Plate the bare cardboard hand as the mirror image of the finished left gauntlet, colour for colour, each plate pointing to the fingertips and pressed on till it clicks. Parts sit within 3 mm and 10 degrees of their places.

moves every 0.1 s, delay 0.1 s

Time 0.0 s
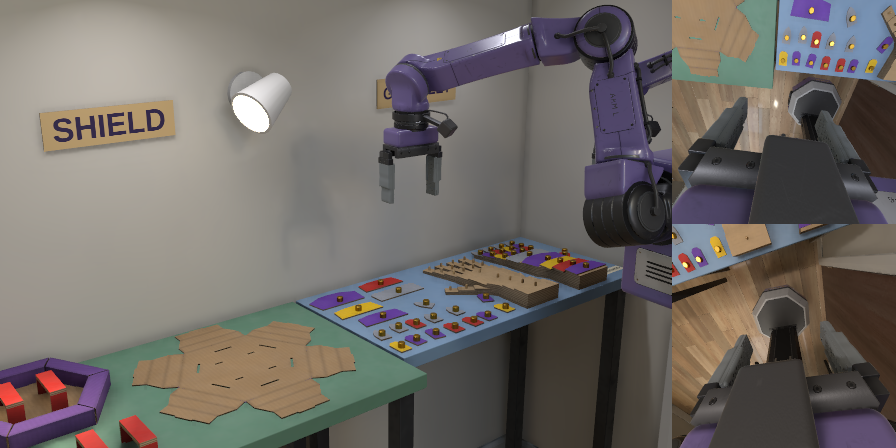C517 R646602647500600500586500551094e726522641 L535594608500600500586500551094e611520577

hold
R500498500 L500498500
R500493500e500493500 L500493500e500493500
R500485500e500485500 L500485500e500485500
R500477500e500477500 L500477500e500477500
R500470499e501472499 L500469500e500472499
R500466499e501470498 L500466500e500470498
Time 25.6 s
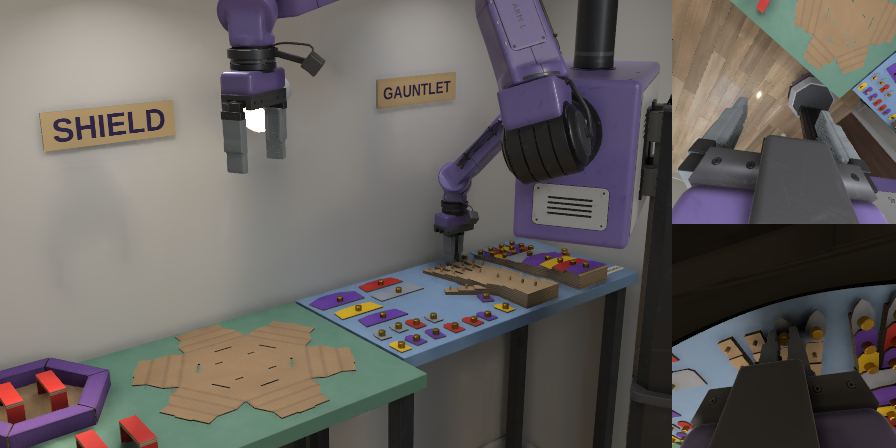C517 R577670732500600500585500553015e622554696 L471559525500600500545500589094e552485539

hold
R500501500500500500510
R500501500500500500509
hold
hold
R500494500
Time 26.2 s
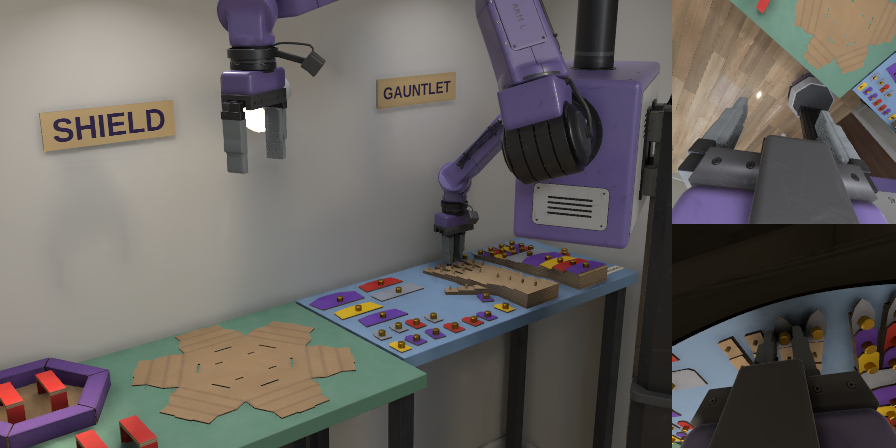C517 R577670732500600500585500553024e622554696 L471559525500600500545500589094e552485539

R500482499
R497470489500500500506e524485501
R491463473
R487466456500499500500
R482474444
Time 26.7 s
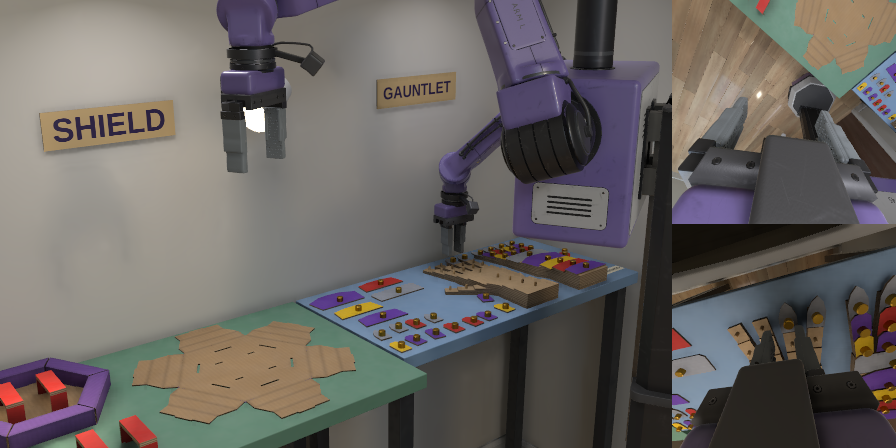C517 R576661728500600500585500553030e628550696 L471559525500600500545500589094e552485539

R480485437
R479493434500499500500e498492500
R479497433e490491500
R479499432499498500500e483492501
R479500431e476492501
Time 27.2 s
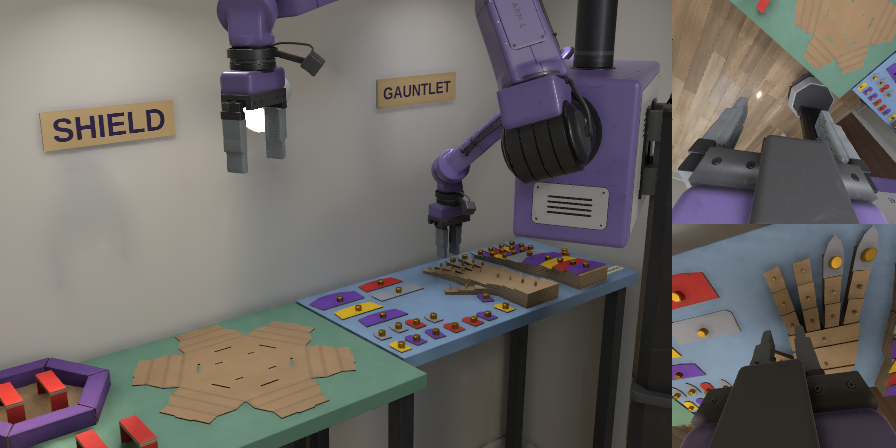C517 R568656701500600501584500555030e630545695 L471559525500600500545500589094e552485539

R479499431e468492500
R479500431499499500500e463492499
R479500432e458493497
R479500432499499500500e454494495
R479501432500498500500e449495492
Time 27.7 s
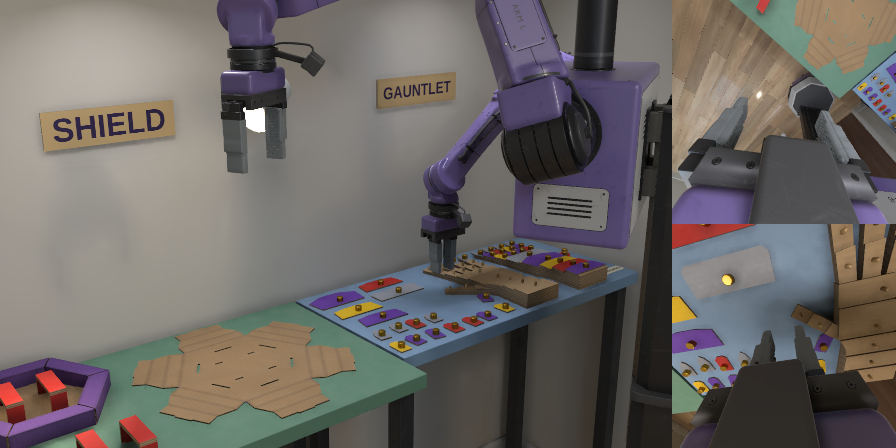C517 R560656674500600500583500556030e616541695 L471559525500600500545500589094e552485539

R479504432e446500489
R479510433e443506485
R481516441499499501500
R486522454499499501500
R491520470
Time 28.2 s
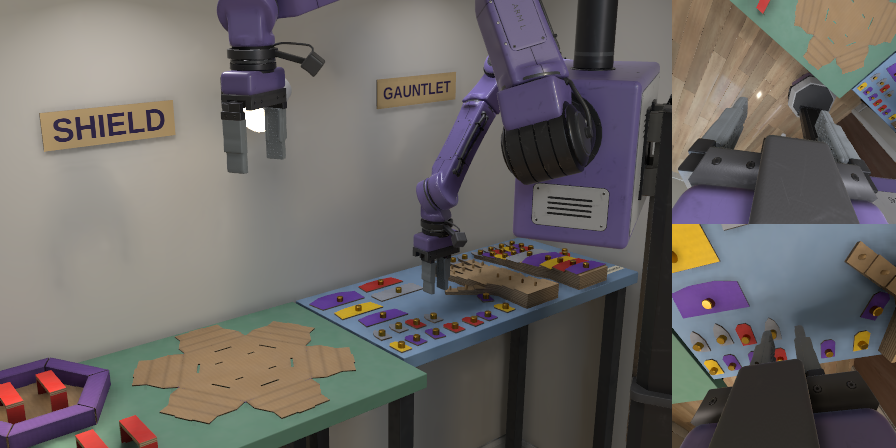C517 R553660650500600501582499558030e595543689 L471559525500600500545500589094e552485539

R496514485499499500500
hold
hold
hold
hold
R500514500
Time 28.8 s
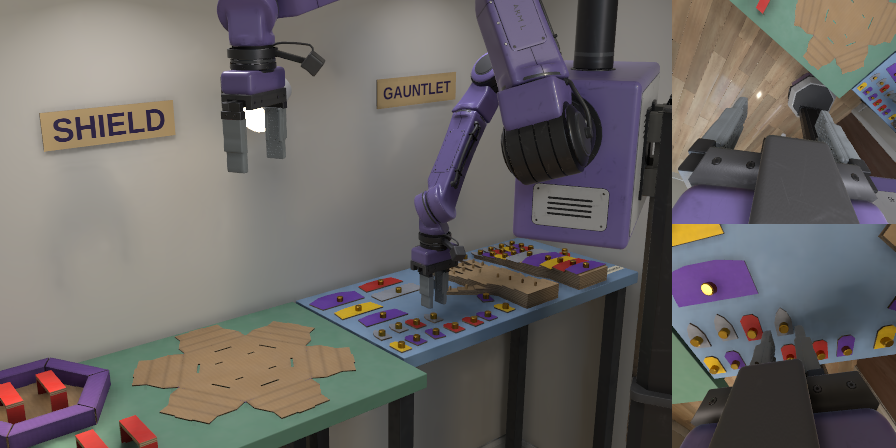C517 R552664646500600500581500558030e591546687 L471559525500600500545500589094e552485539

R500525500
R500526500
R500518500
hold
hold
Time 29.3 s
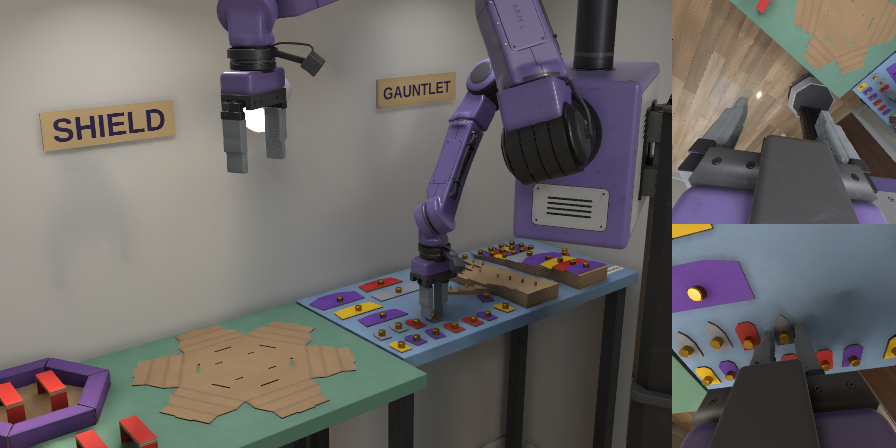C517 R552671646500600500581500558030e588551685 L471559525500600500545500589094e552485539

hold
R500500500500500500480
hold
hold
hold
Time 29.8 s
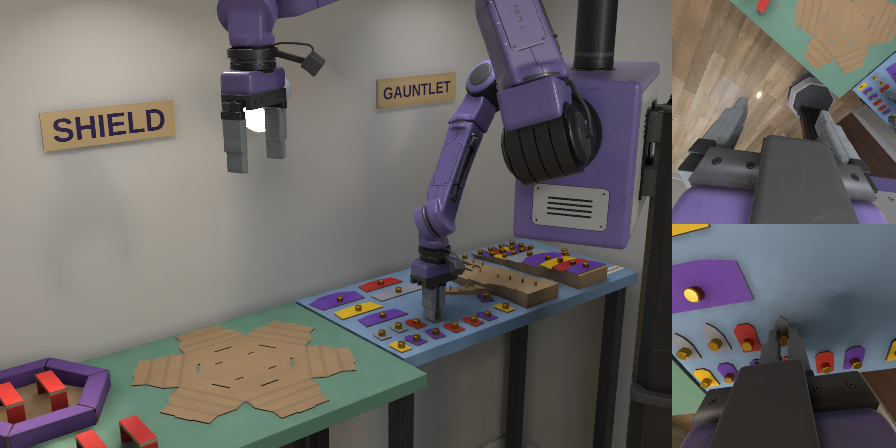C517 R552671646500600500581500558014e588551685 L471559525500600500545500589094e552485539

R500498500
R501488501500500500506e509494505
R502475505
R505465519
R509462536
R512469552500499500500e549478517
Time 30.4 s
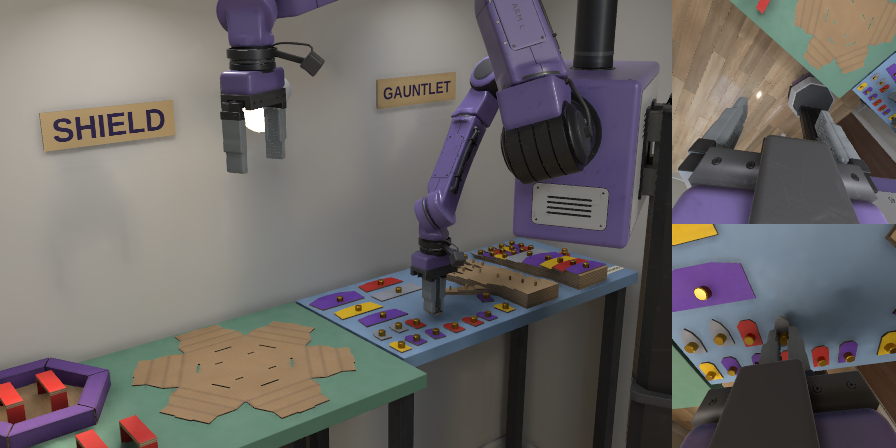C517 R553664649500600500581500558014e595545689 L471559525500600500545500589094e552485539

R515479562e554487516
R516489567e551496513
R517496570501499500500e548501510
R517499570e542504507
R517500571501499500500e539507505
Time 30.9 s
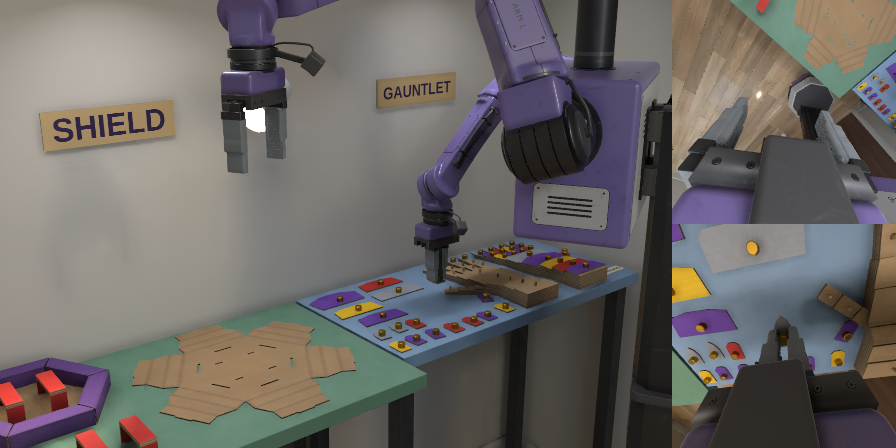C517 R558657673500600500581500559014e614542694 L471559525500600500545500589094e552485539

R517500571e534508503
R517500571500499500500e529509502
R517500571500498500500e522509501
R517500571e514510501
R517503571e507511501
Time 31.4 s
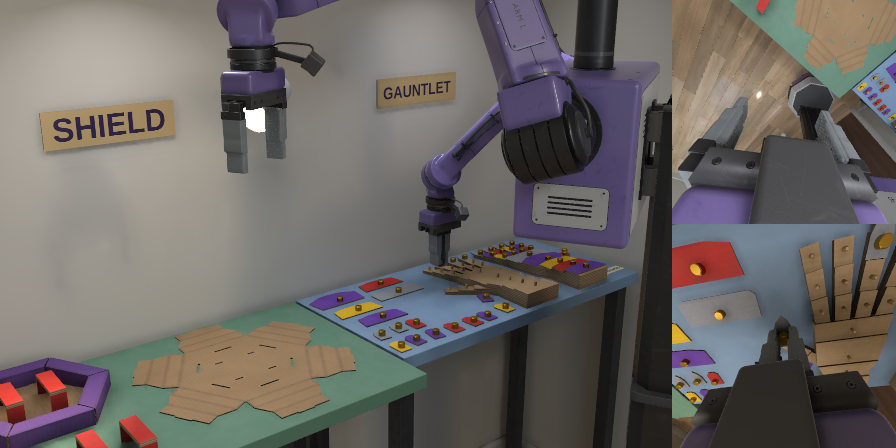C517 R564657701500600499580500561014e625545696 L471558525500600500545500589094e552485539

R516506568501499500500
R514512557
R510515543501499500500
R506512526501499500500
hold
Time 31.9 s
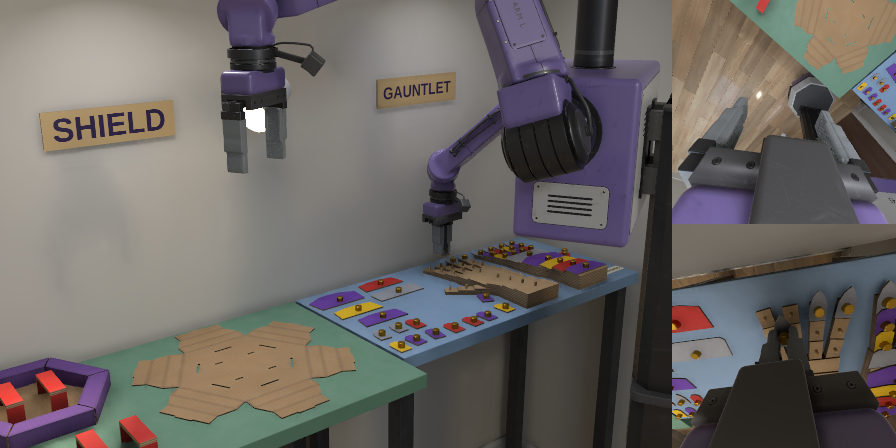C517 R568661724500600500579500562014e623550696 L471559525500600500545500589094e552485539

hold
hold
hold
hold
R499510500
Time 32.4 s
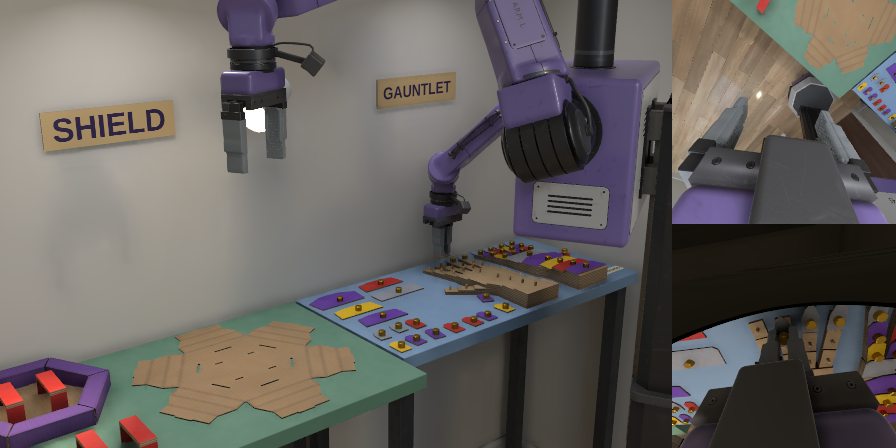C517 R569662726500600500579500562014e623550696 L471559525500600500545500589094e552485539

R499518500
R499521499
R499518500
R499514500
R500511500
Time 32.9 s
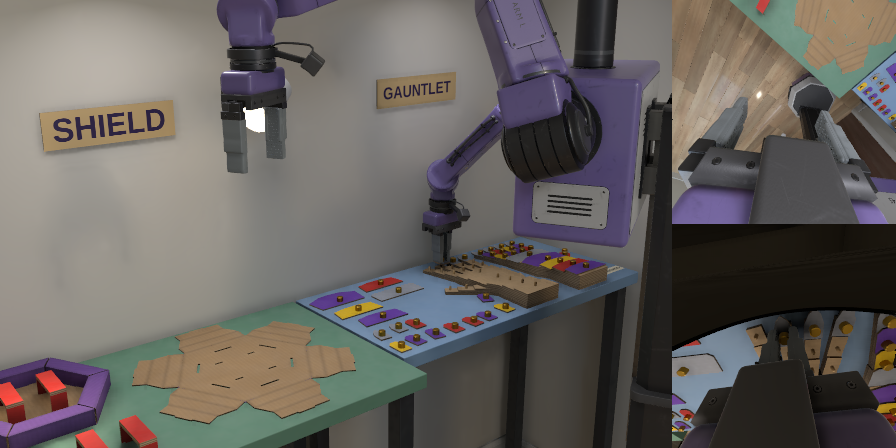C517 R569668726500600500578500562014e618553695 L471559525500600500545500589094e552485539

R500511499
R501511499
hold
R501509500
R501505500
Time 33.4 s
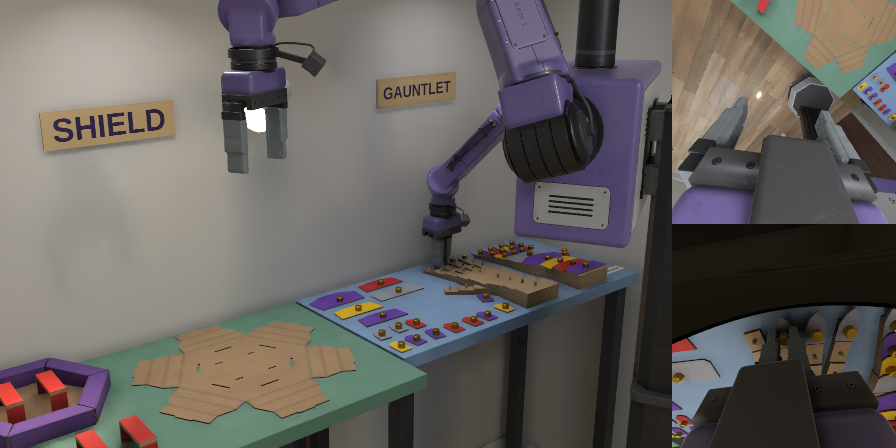C517 R569670726500600501579500562015e617554695 L472559524500600500545500589094e552485539

R501502500
R501501500
hold
hold
hold
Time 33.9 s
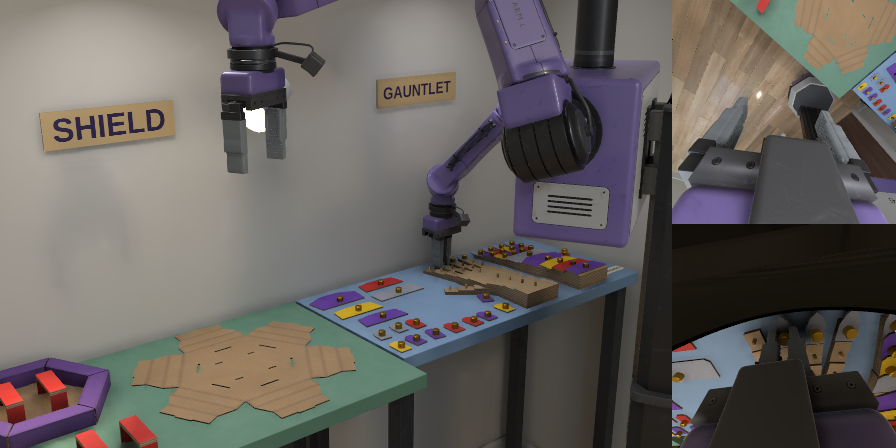C517 R569670726500600500579500562014e618554695 L471559525500600500545500589094e552485539

R500501500500500500510
R500501500500500500509
R500499500
R500489499
R498476494500500500507e516488502
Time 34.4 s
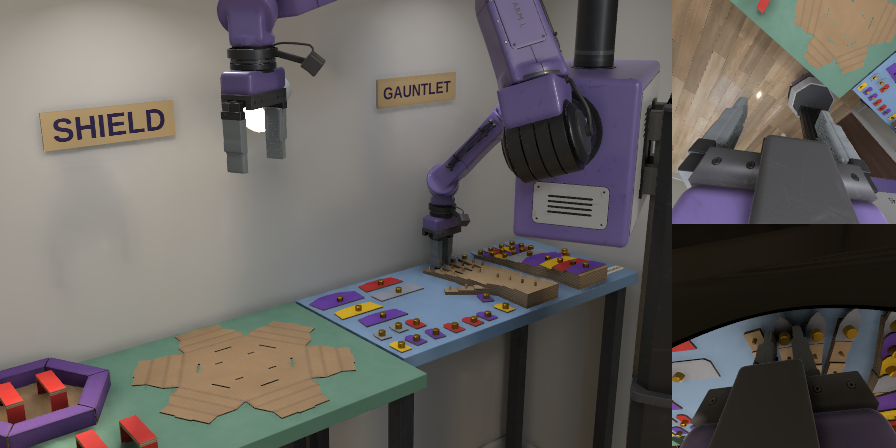C517 R569669726500600500578500562023e618553695 L471559525500600500545500589094e552485539

R491467479
R483465461
R477472444
R473482435500501500500e493483499
R471491431e481486498
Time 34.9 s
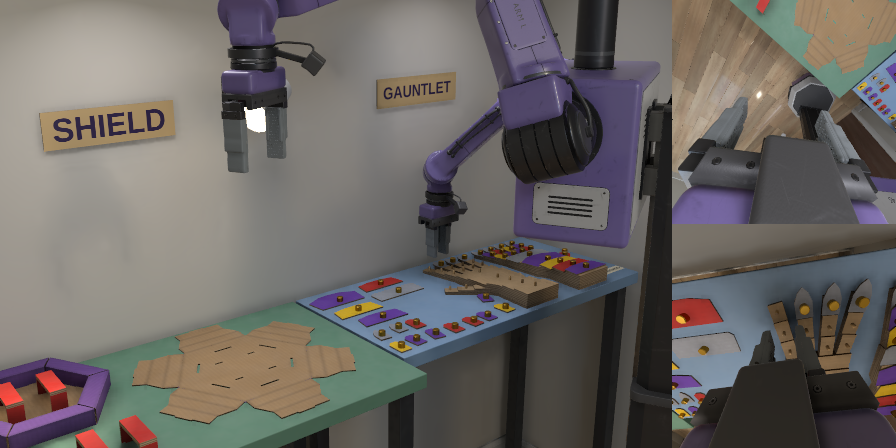C517 R563658712500600501579500562031e622546696 L472558525500600500545500589094e552485539

R470497430e472488497
R470499429e466491496
R470500428
R471500428499501500500
R470500428e451493487
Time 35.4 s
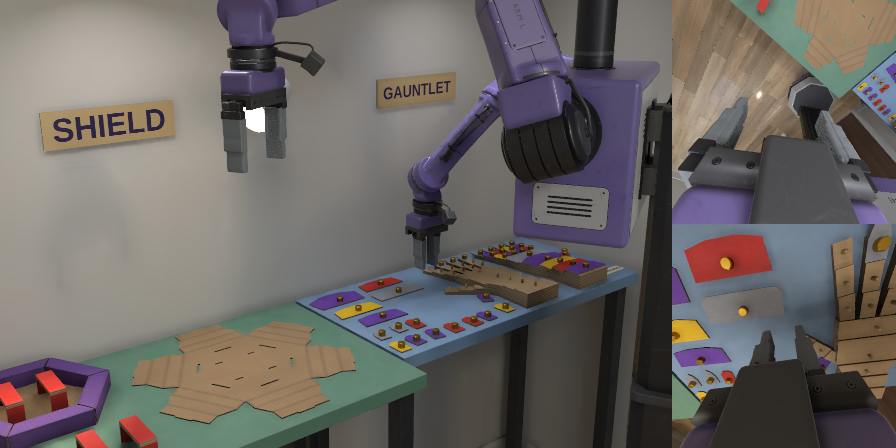C517 R552657684500600501579500561031e609541693 L471558525500600500545500589094e552485539

R470500428e450495484
R470500428e448498480
R470500428e447499476
R470501428e448501473
R471505429e448506469
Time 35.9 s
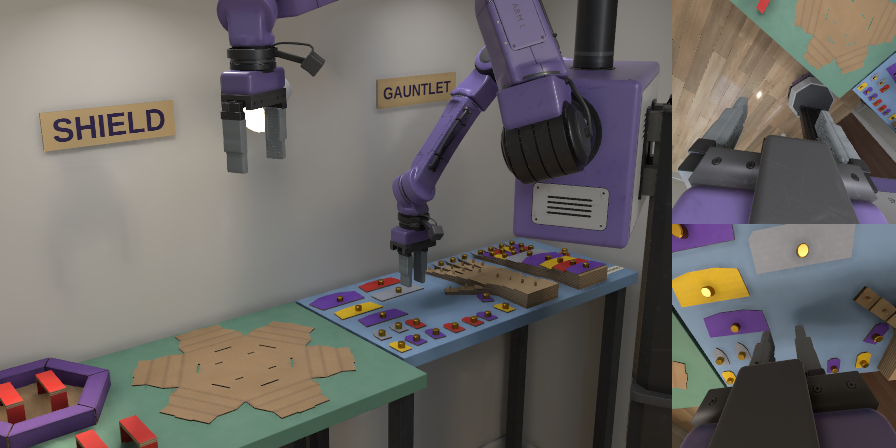C517 R541657656500600501580500561031e589540685 L471559525500600500545500589094e552485539

R471510432e450510466
R477516444499501500500e458515469
R483520458e468518475
R490516476e482515485
R495510488
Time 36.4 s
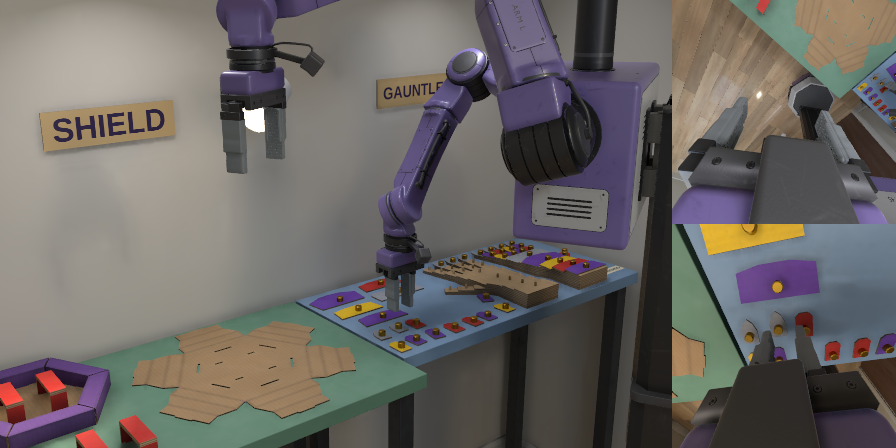C517 R533663635501600500580499560031e573545673 L471559525500600500545500589094e552485539

hold
hold
hold
hold
R500514500
R500525500
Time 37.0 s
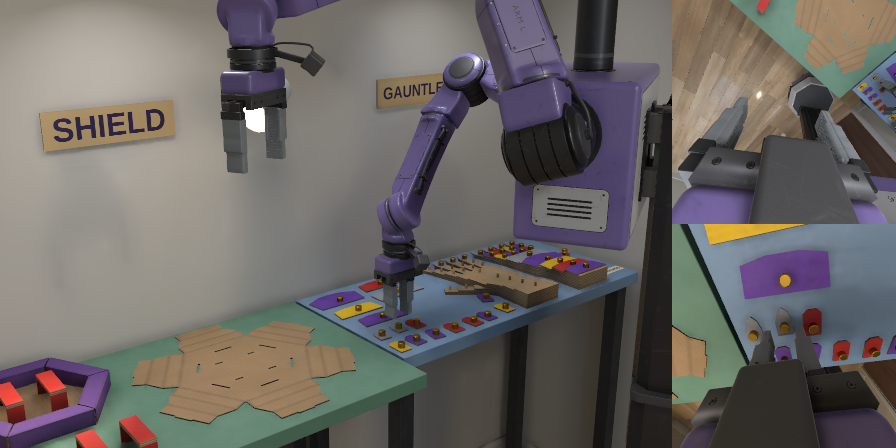C517 R532664634500600500580500560031e573546672 L471559525500600500545500589094e552486539

R500526500
R500518500
hold
hold
hold
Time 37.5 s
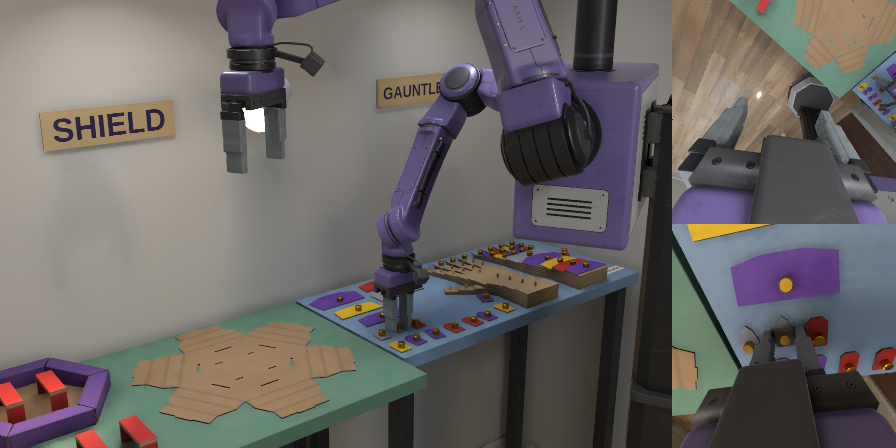C517 R532671634500600500580500560031e571551671 L471559525500600500545500589094e552486539

R500500500500501500480
hold
hold
hold
R500498501
R501488502
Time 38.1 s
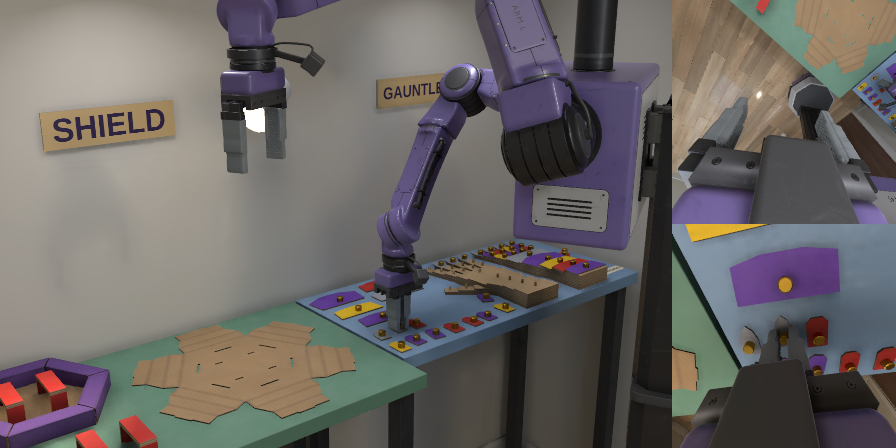C517 R532671634500600500581500559014e571551671 L471559525500600500545500589094e552486539

R502475505e509484509
R507465518500499500500e521475519
R512462533500498500500e531472526
R518469549500497500500e539476530
R522479558e546484532
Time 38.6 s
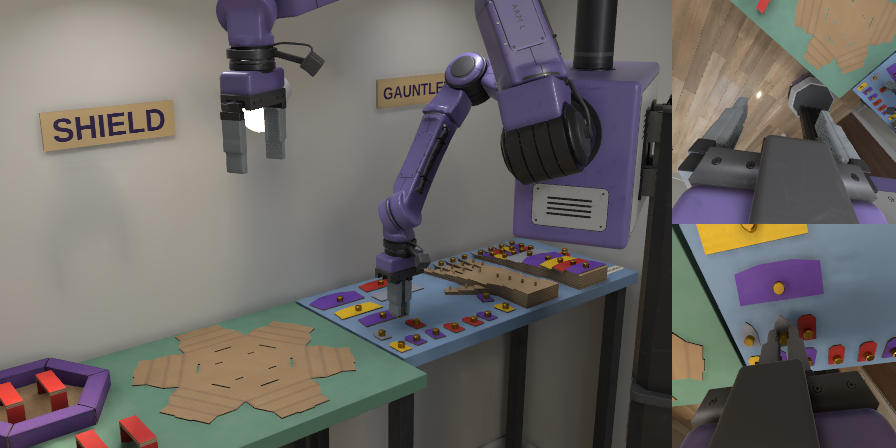C517 R534661640500600500580500560014e579542678 L471559525500600500545500589094e552485539

R524489563500497499500e547493530
R524496565e547499527
R524498566500497500500e546500523
R525500567501497500500e546501520
R525500567501497500500e544504517
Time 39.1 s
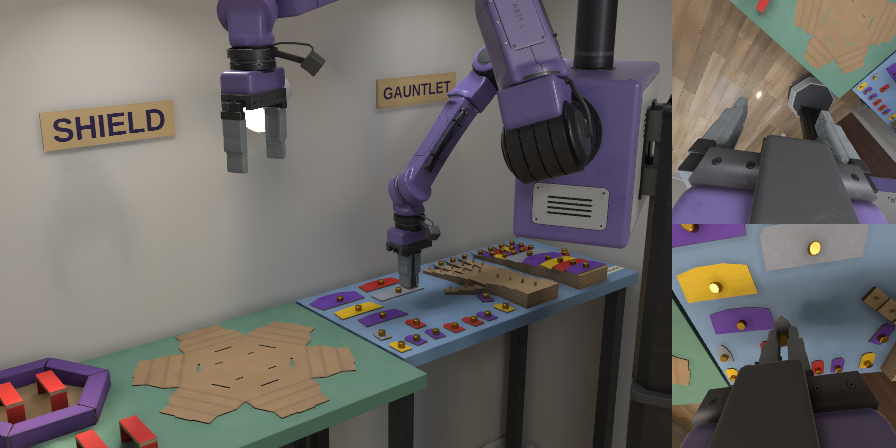C517 R542657665500600499577500563014e597541689 L471559525500600500545500589094e552485539

R525500566501497500500e542506514
R525500566e541508512
R524500566500497500500e537508509
R524500567e534510507
R524501567500497500500
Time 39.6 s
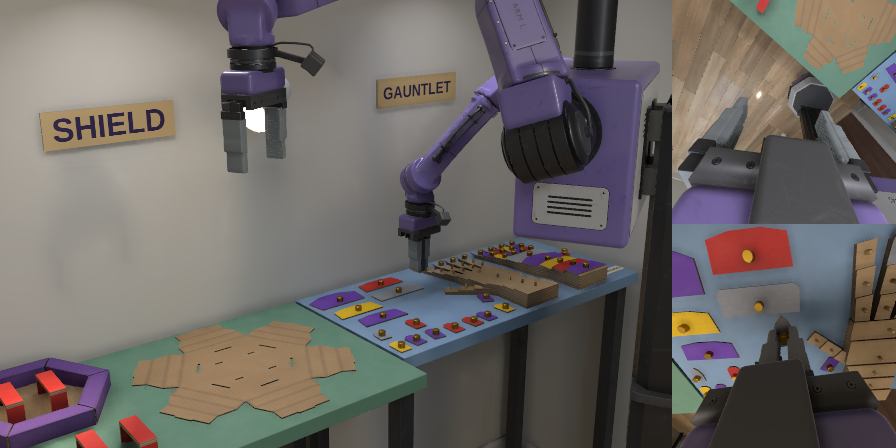C517 R551657691500600500575500566014e612544694 L471559525500600500545500589094e552485539

R524504566
R524507564501497500500
R520512553501497500500
R515515540
R509512524501498500500
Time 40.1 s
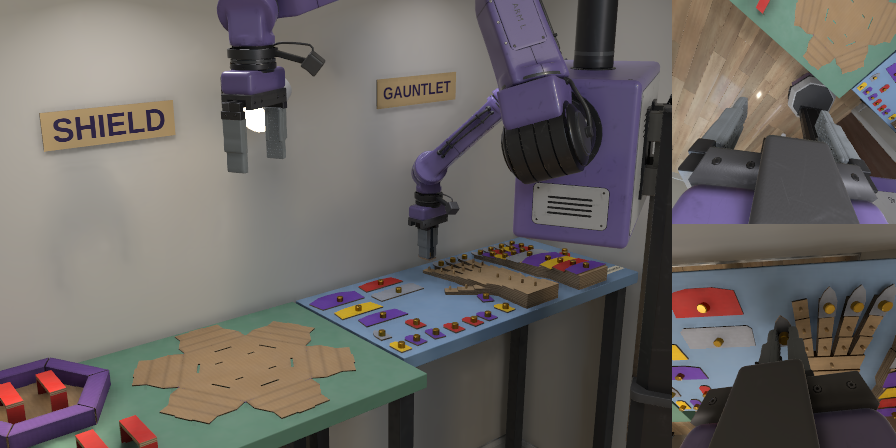C517 R559659715500600500573500569014e618548695 L472559525500600500545500589094e552485539

R504507512
hold
hold
hold
hold
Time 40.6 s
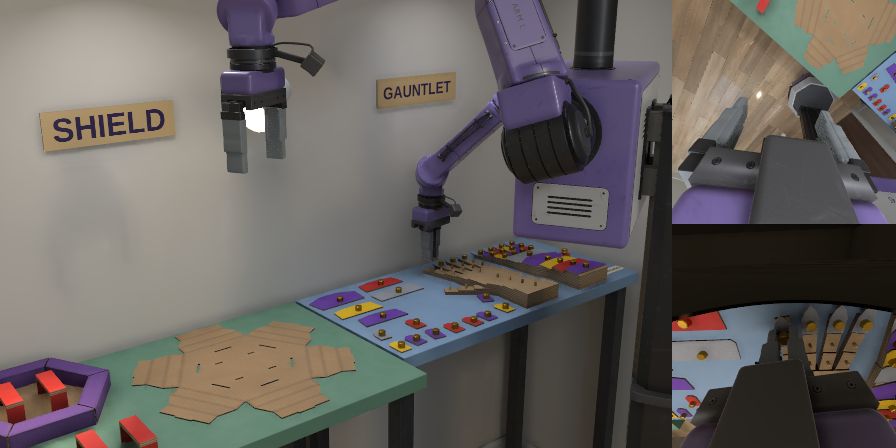C517 R561662720500600500572500570014e617550695 L471559525500600500545500589094e552485539

R499509499
R499516499
R499520499
R499518500
R500514500
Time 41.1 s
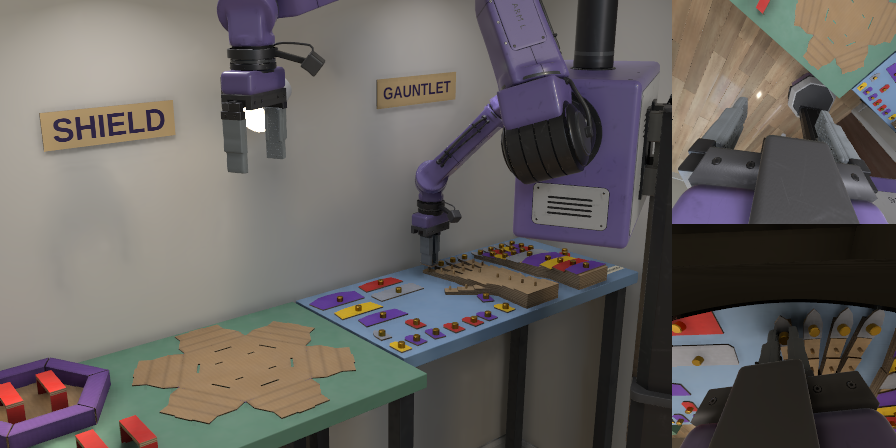C517 R560667720500600500572500570014e614552695 L471559525500600500545500589094e552485539

R500511500
R500510500
R500511500e498510499
Re499508499
hold
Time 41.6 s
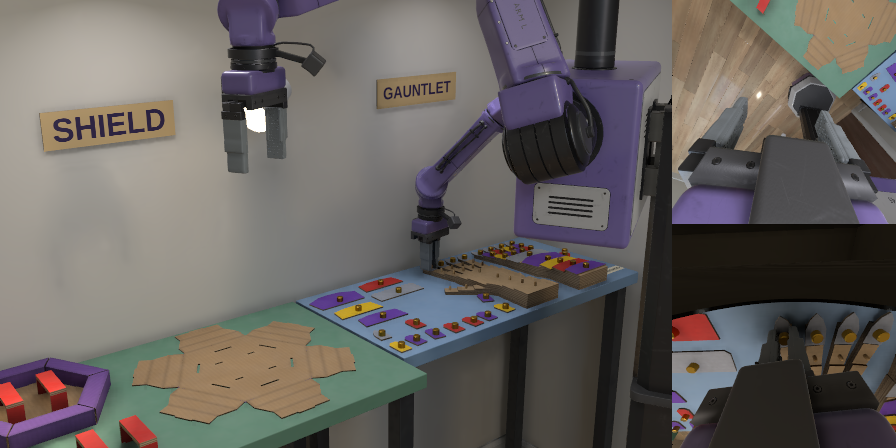C517 R560669720500600501572500570015e613555695 L472559524500600500545500589094e552485539

R501505500
R501502500
R501501500
hold
hold
